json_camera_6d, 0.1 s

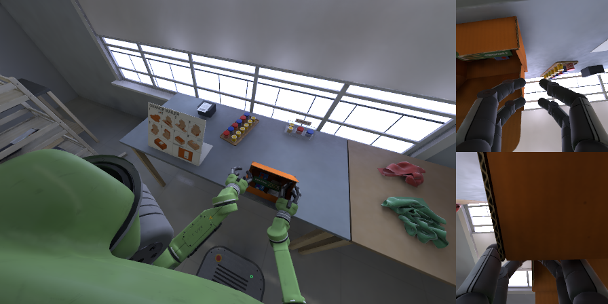R 322 177 771, 46 -68 57, -89 -38 25, 0, tips 18 -6 146, 18 7 146, -18 6 146, -18 -6 146. L 72 108 755, 33 -30 90, -88 -45 17, 21, tips 18 19 147, 18 -18 146, -18 -18 146, -18 18 146. Base. Camera 1602, 0 -62 -78
{"right": {"position": [0.322, 0.177, 0.771], "rotation": [-0.043, 0.622, 0.782, -0.889, -0.381, 0.254], "gripper": 0.000, "thumb": [0.018, -0.006, 0.146], "index": [0.018, 0.007, 0.146], "middle": [-0.018, 0.006, 0.146], "ring": [-0.018, -0.006, 0.146]}, "left": {"position": [0.072, 0.108, 0.755], "rotation": [-0.350, 0.842, 0.410, -0.876, -0.450, 0.175], "gripper": 0.021, "thumb": [0.018, 0.019, 0.147], "index": [0.018, -0.018, 0.146], "middle": [-0.018, -0.018, 0.146], "ring": [-0.018, 0.018, 0.146]}, "base": [0.000, 0.000, 0.000]}

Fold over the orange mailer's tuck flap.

{"right": {"position": [0.321, 0.177, 0.771], "rotation": [-0.044, 0.623, 0.781, -0.889, -0.381, 0.254], "gripper": 0.000, "thumb": [0.018, 0.013, 0.136], "index": [0.018, -0.019, 0.131], "middle": [-0.018, -0.020, 0.130], "ring": [-0.018, 0.020, 0.129]}, "left": {"position": [0.046, 0.078, 0.731], "rotation": [-0.542, 0.777, 0.320, -0.781, -0.607, 0.151], "gripper": 0.044, "thumb": [0.018, 0.032, 0.147], "index": [0.018, -0.032, 0.146], "middle": [-0.018, -0.032, 0.146], "ring": [-0.018, 0.032, 0.146]}, "base": [0.000, 0.000, 0.000]}
